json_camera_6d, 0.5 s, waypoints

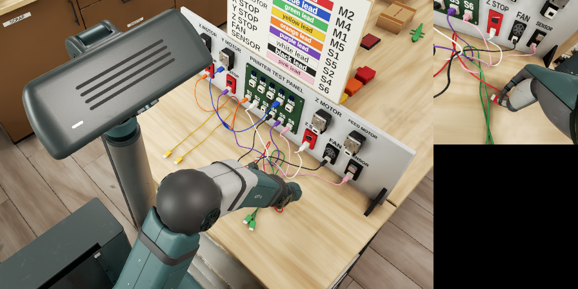R 175 161 1128, -25 43 87, 92 -17 35, 0, tips 16 37 123, 16 58 124, 7 43 70. Base. Camera 1009, -1 -62 -78
{"arm": {"position": [0.175, 0.161, 1.128], "rotation": [-0.298, -0.888, 0.350, 0.922, -0.172, 0.348], "gripper": 0.000, "thumb": [0.016, 0.037, 0.123], "index": [0.016, 0.058, 0.124], "middle": [0.007, 0.043, 0.070]}, "base": [0.000, 0.000, 0.000]}

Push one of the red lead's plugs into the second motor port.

{"arm": {"position": [0.174, 0.162, 1.130], "rotation": [-0.288, -0.851, 0.439, 0.886, -0.063, 0.458], "gripper": 0.000, "thumb": [0.016, 0.050, 0.119], "index": [0.018, 0.044, 0.120], "middle": [0.007, 0.043, 0.066]}, "base": [0.000, 0.000, 0.000]}
